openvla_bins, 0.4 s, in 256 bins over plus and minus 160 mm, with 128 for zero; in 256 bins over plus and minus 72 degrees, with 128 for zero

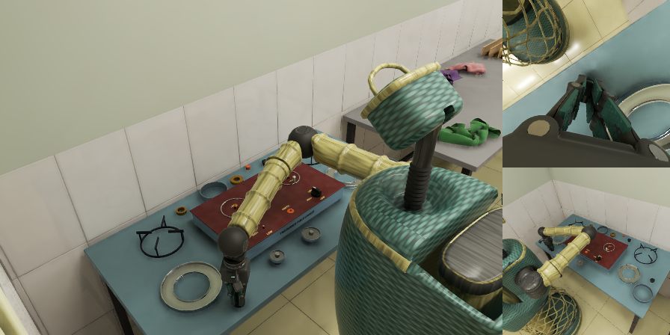R -41 400 1283, 5 83 56, -99 -4 15, 12. Base. Camera 1080, -6 -83 -56

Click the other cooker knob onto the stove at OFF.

143 82 144 127 113 118 0 128 128 128
